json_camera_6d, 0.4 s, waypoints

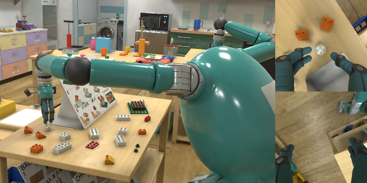R 433 -138 1674, -6 96 27, -61 18 -77, 126, tips 0 -75 146, 12 74 147, -12 74 147. L -383 108 1254, -6 96 28, -50 -27 82, 45, tips 0 31 145, 12 -30 146, -12 -30 146. Base. Camera 1251, 5 -96 -28
{"right": {"position": [0.433, -0.138, 1.674], "rotation": [0.791, 0.211, -0.574, -0.609, 0.184, -0.772], "gripper": 0.126, "thumb": [0.000, -0.075, 0.146], "index": [0.012, 0.074, 0.147], "middle": [-0.012, 0.074, 0.147]}, "left": {"position": [-0.383, 0.108, 1.254], "rotation": [-0.865, 0.095, -0.493, -0.499, -0.271, 0.823], "gripper": 0.045, "thumb": [0.000, 0.031, 0.145], "index": [0.012, -0.030, 0.146], "middle": [-0.012, -0.030, 0.146]}, "base": [0.000, 0.000, 0.000]}

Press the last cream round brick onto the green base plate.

{"right": {"position": [0.433, -0.138, 1.674], "rotation": [0.791, 0.209, -0.575, -0.610, 0.190, -0.770], "gripper": 0.126, "thumb": [0.000, -0.075, 0.146], "index": [0.012, 0.074, 0.147], "middle": [-0.012, 0.074, 0.147]}, "left": {"position": [-0.382, 0.112, 1.256], "rotation": [-0.956, 0.031, -0.291, -0.287, -0.286, 0.914], "gripper": 0.044, "thumb": [0.000, 0.031, 0.145], "index": [0.012, -0.030, 0.146], "middle": [-0.012, -0.030, 0.146]}, "base": [0.000, 0.000, 0.000]}
